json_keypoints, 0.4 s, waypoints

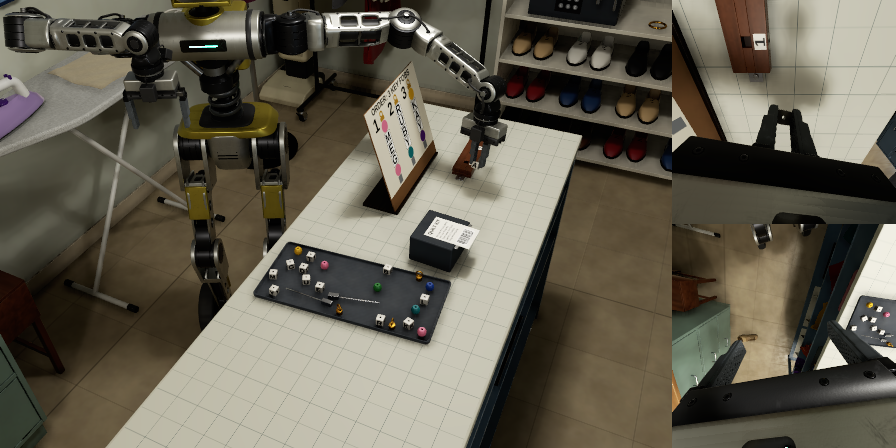R 357 -68 332, 0 0 -100, 0 100 0, 110. L 191 716 89, 9 -7 -99, 63 78 0, 17. Base. Camera 1669 393 1113, -77 -4 -64, -2 100 -4
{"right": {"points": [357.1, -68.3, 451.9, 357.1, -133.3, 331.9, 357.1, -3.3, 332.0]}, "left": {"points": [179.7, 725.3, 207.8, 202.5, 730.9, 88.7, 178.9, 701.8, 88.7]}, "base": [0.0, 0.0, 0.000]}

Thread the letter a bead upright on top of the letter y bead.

{"right": {"points": [357.0, -68.5, 451.8, 357.0, -133.5, 331.8, 357.0, -3.5, 331.8]}, "left": {"points": [105.0, 740.2, 221.1, 102.2, 760.5, 101.8, 86.0, 733.6, 101.8]}}
